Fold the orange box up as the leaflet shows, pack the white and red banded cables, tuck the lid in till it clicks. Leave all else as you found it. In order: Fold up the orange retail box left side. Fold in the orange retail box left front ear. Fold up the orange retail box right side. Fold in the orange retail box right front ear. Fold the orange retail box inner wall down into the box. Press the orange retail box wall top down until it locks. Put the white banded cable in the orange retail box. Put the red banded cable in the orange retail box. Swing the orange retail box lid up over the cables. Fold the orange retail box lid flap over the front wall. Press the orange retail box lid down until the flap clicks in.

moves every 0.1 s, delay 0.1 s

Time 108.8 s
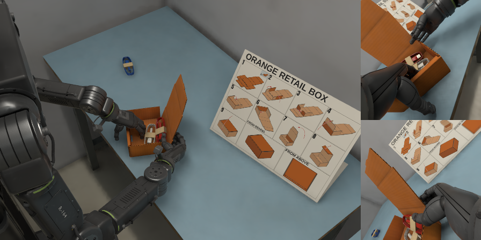C549 R485750455467514593593522530021t512522604i518555605m503556605r489557602l477558592e433717352 L452763464497600499401497486069t513501605i517419605m503421605r489419602l477419590e358714482

R488502496503495492500
R492503497502497492500i500498500m501500500 Lm500498501
R496505498502499492500i500499500
R498506500501500493500r500499500
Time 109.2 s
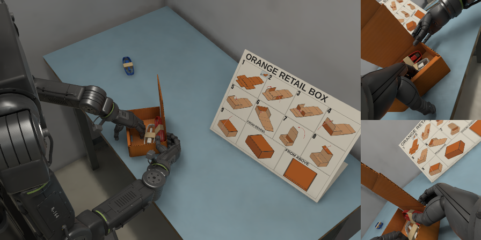C549 R481751453464515592593512535021t512522604i518554605m504557606r489558602l477558592e427718355 L452763464497600500401497486069t513501605i517419605m503420606r489419602l477419590e358714482

R499506500501500493500i500499500 L499505500
R499505500t500501500i500499500m500499499
Rt498501500i500500501
hold
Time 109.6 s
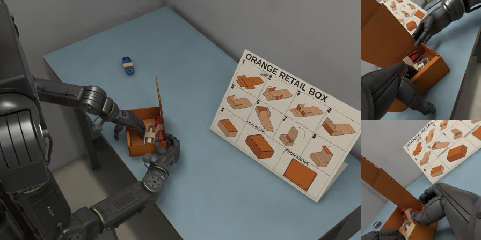C549 R481752453465516592594505535021t516522604i518555605m504557605r489557602l477558592e425719357 L452763464497600500401497486069t513501605i517419605m503420605r489419602l477419590e358714482

Rt494500500m499499500
Lm500498501
Rt493500500m499498500 L499504500
R500503501t492500500i499499499 L498501500
Rt491500499 L498494500
R500503501t490501499 L499476500500500501500
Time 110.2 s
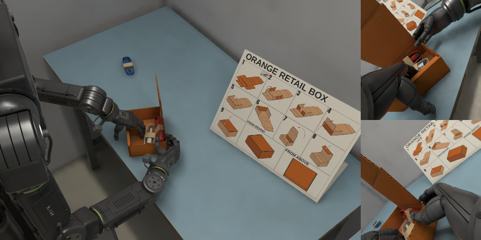C549 R481752453465517592594505535021t517522605i517556605m503556605r489557602l477558592e425719357 L452763463496600499401496486070t513501605i517419605m503419606r489419602l477419590e358714482

Rt489501499 L500456500500500498500e501497510
Rm501499500 L500443500500500497500m500501499
R499503500t488502499i501499500 L499443500500500496500m500502499
Rt487502499 L499460500
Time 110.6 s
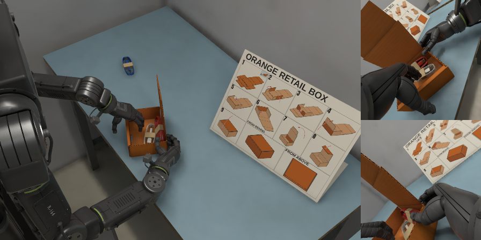C549 R481752453465517592594505535022t517521605i517556605m503556605r489557602l477558592e425719357 L452748463498600499401498485069t513501605i517419605m503419606r489419602l477419590e359713485

Rt486503498 L500480500
Rm500498499 L500494500
Rt485503498
Rt485503498
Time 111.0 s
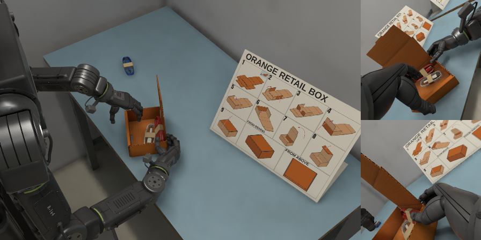C549 R481752453465517592594505535021t516522605i518556605m504556605r489557602l477558592e426719357 L452740463500600499401500485069t513501605i517419605m503420605r489419602l477419590e359713485

Rt484503498i499500500 L501502500
L509514499501501501500
Rt483503497 L516528498501502502500
Rt483503497 L517540498
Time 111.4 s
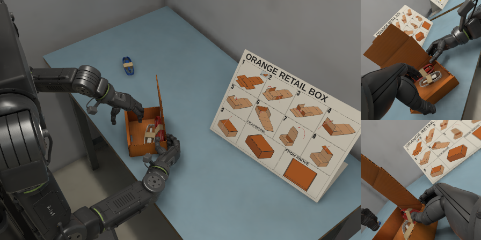C549 R481752453465517592594505535021t515522605i517556605m504556605r489557602l477558592e426719357 L454745463499600500401499486069t513501605i517419605m503420605r489419602l477419590e361714485

Rt483503497i501500500 L512544498
Rt482503497 L506534499
Rm500499500 L502522500
Rt481503497 L501513500
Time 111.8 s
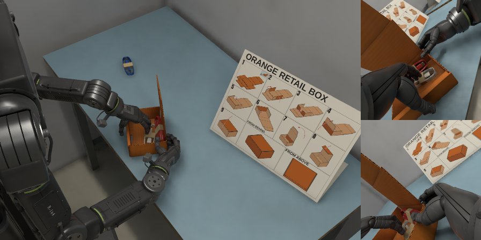C549 R481752453465517592594505535021t515522604i518556605m503556605r489557602l477558592e426719357 L457757463498600500401498487069t513501605i517419605m503420605r489419602l477419590e363715482

L500509500
Rt481503497 L496506500
L492503499
L489502498
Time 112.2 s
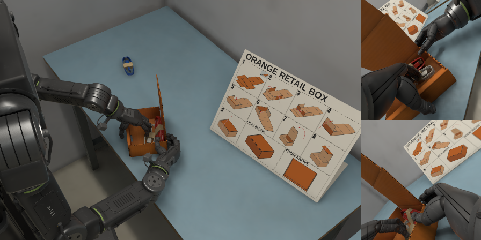C549 R481752453465517592594505535021t514522605i518556605m503557605r489557602l477558592e426719357 L456759463499600500401499487070t513501605i517419605m503418605r489419602l477419590e362715482

Rt481504496 L488500498
L491496499m500503500
L495488499
Rt481503496 L498476500m500501500
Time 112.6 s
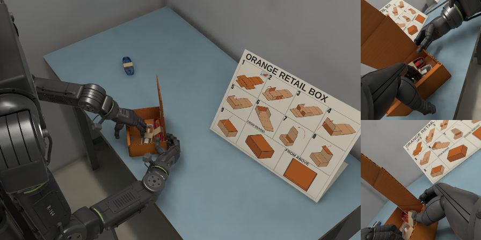C549 R481752453465517592594505535021t514523604i518556605m503557605r489557602l477558592e426719357 L453758462499600500401499487069t513501605i517419605m503420605r489419602l477419590e359714482

Rt480503496m500498499r500499499 L499464500500500500500
L498458500500500499500m500499500
L498458500
L499471499
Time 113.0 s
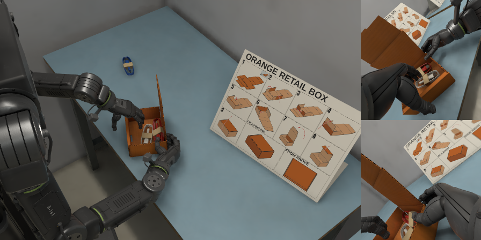C549 R481752453465517592594505535021t514523604i518556605m503556605r489557602l477558592e426719357 L452744462500600500401500487069t513501605i517419605m503420605r489419602l477419590e359713484

Rt480503497m500498500 L500485499
Rr501499500
Rt479503496
hold
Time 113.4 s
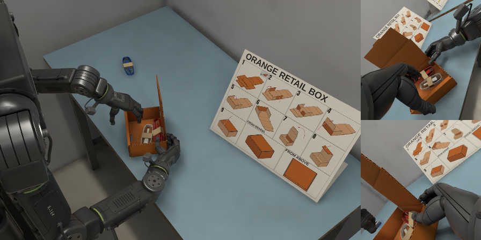C549 R481752453465517592594505535021t513522604i518556605m503556605r490557602l477558592e426719357 L452740462500600500401500487069t513501605i517419605m503420605r489419602l477419590e360714484

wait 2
L502501501
Rr499500501
Rt480503496
hold
L501500500
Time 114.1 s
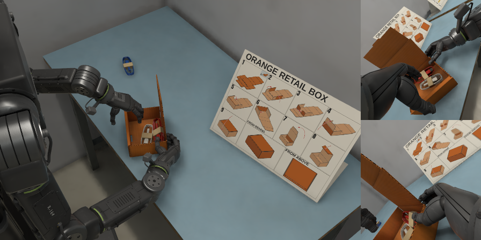C549 R481752453465517592594505535021t513522604i518556605m503556605r489557603l477558592e426719357 L452741462500600500401500487069t513501605i517419605m503420605r489419602l477419590e360714484

Rt481503496
Rt481503497m500498499r500499499
L504492499500500496500
L510478498501501489500
L516466497502501482500
Rt482504496 L519460497502502479500
Rr501500500 L520458496502502478500e500500501
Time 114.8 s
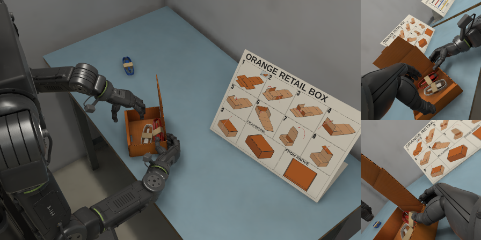C549 R481752453465517592594505535021t513522605i518556605m503556605r489557602l477558592e426719357 L457731461517599502402517488069t513501605i517419605m503420605r489419602l477419590e360714484

L520458496502502478500e502500501
Rt482503497 L520458496502501478500e503501499
L520458496502501478500
L522458496502501478500
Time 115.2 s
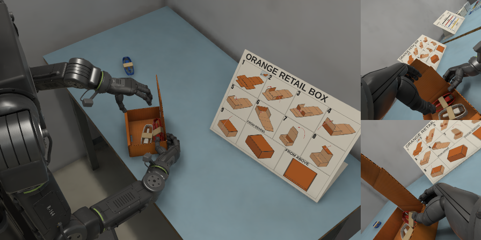C549 R481752453465517592594505535021t513522605i518556605m503556605r490557602l477558592e426719357 L464717460539592504408539491069t513501605i517419605m503420605r489419602l477419590e361714483

Rt483503497r499500500 L525459497502502478500
L533463500502502481500
L545470504502501486500
Rt483502497 L555479507501500492500
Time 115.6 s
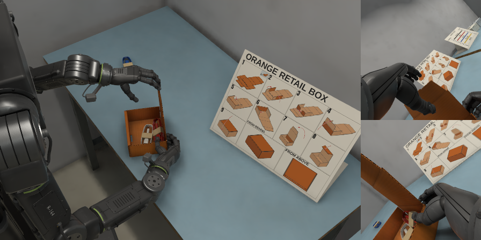C549 R481752453465517592594505535021t513523605i518556605m503556605r489557602l477558592e426719357 L474703459560580505420560494069t513501605i517419605m503420605r489419602l477419590e369716482

Rm501497500 L560486509500500496500
L554502509500500499500
Rt484502497 L541523507500500502500
Rm500498499 L516532503499500505500
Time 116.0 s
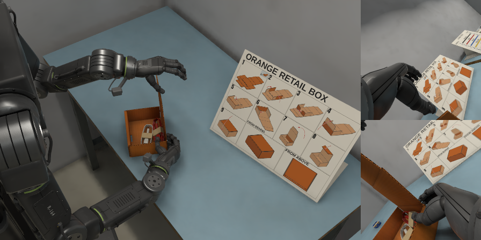C549 R482752453465517592594505535021t514522605i518556605m504556606r489557602l477558592e426719357 L494700462564577505423564494069t513501605i517419605m503420605r489419602l477419590e386716482

Rt483503497 L486524498499500508500e487500503
L464513494499500510500e476500506
L455510492499500512500
Rt483503497 L454514491499500514500
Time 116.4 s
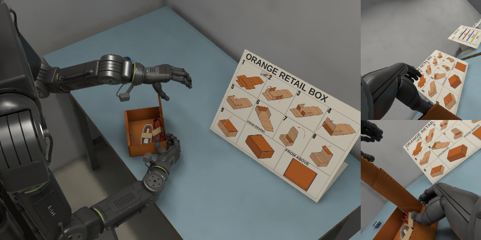C549 R481752453465517592594505535021t514522604i518556605m504556605r489557602l477558592e426719357 L489708461556583505418556493069t513501605i517419605m503420605r489419602l477419590e380716483

L454517491499500515500
L458521492499500516500
Rm499499499 L463526493499500515500
L468530494499500515500t499501499
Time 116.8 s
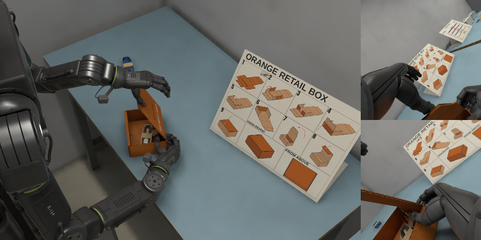C549 R481752453465517592593505535021t514522604i518556605m504556605r489557602l477558592e426719357 L473714458541591503409541493068t513500605i517420605m503420605r489419602l477419590e370715483

L472532495499500514500t499502499
L475534496499500513500
L477536496499500511500t499503500
Rt483502498 L480538497499500508500t500503500
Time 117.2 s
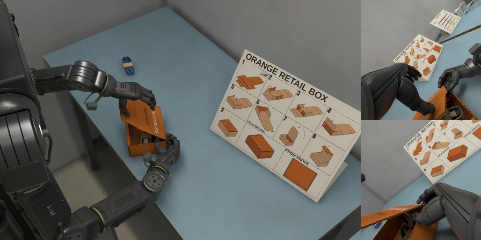C549 R481752453465517592593505535021t514523604i518556605m503556605r489557602l477558592e426719357 L462726457526596502404526492068t512500604i517419605m503420605r489419602l477419590e363715482

Rm501499500 L483539497499500506500t500503500
L488537498500500502500
L495532499500500498500
Rt483503497 L502526500501500492500
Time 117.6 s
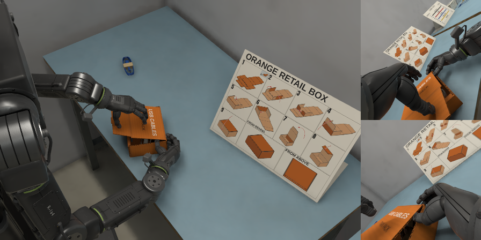C549 R481752453465517592593505535022t514522605i518556605m504556605r489557602l477558592e426719357 L457739456521598502403521492069t512501604i517420605m503420605r489419602l477419590e356713481

L507521502501500485500
L507516502501500484500
hold
Rm500498500 L503505501501500494500t501499500
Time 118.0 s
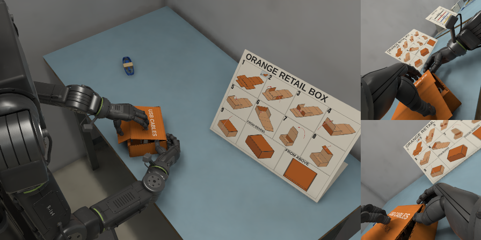C549 R481752453465517592594505535021t514522605i518556605m504557605r489557602l477558592e426719357 L459745456535594503407535492071t512504604i517420605m503420605r489419602l477419590e351712478

hold
Rr501499500 Lt501498501
L502500500t501498501
Rr500499500 Lt501497501
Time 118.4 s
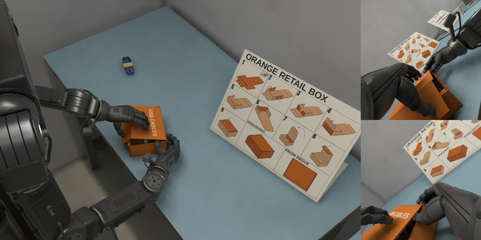C549 R481752453465517592594505535021t514522605i518556605m504557606r490557602l477558592e426719357 L459746456537593503408537493071t512503604i517420605m503420605r489419602l477419590e350712477

hold
hold
Rt484503497m499497499 Lt501497500
L504497501499500501500
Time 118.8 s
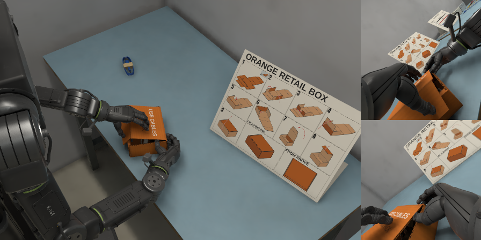C549 R481752453465517592594505535021t514522605i518556605m504557606r489557602l477558592e426719357 L459746456537593503408537493070t512503605i517420605m503420605r489419602l477419590e350712477

L506492501499499505500e512502509
L509488502499499507500t501497501e519504511
L511487502499499509500e523505510
Rm501497499 L512487502499500509500e525505508
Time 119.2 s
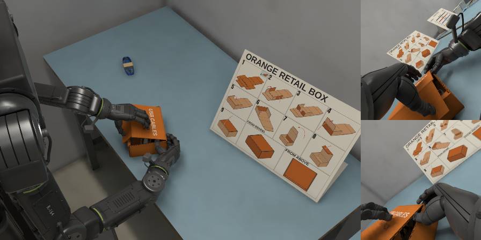C549 R481752453465517592594505535021t514523605i518556605m503557605r489557602l477558592e426719357 L460744456532595503406532491072t512504604i517420605m503420605r489419602l477419590e355713480

L513487502499500509500t501494501e527505507
Rr501498499 L513490502499500509500t501493501
L513495502499500509500t501492501
Ri499500500 L512501501499500508500
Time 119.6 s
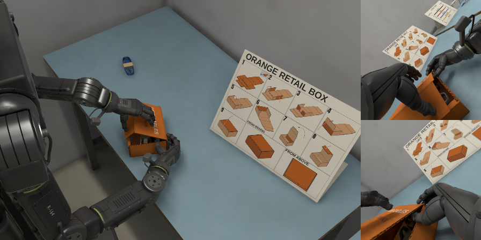C549 R481752453465517592594505535021t514522605i518556605m503557606r490557602l477558592e426719357 L464740457521598502403521491071t513503604i517420605m503420605r489419602l477419590e364715482

Rm500496499 L508507501t501493501
Rr500498500 L505511500500500503500t501493501
Ri500499500 L503513500500500502500
L502513500500500503500
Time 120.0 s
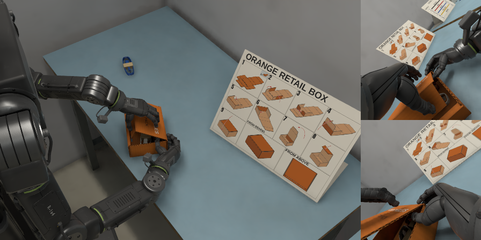C549 R481752453465517592594505535021t514522605i517557605m503557605r490557602l477558592e426719357 L466742457514599501401514491069t512501605i517420605m503420605r489419602l477419590e368716482

L501513500500500503500
Rm500496498 L498511500500500501500
Rr499499499 L493506499500500497500
L488501498501500493500
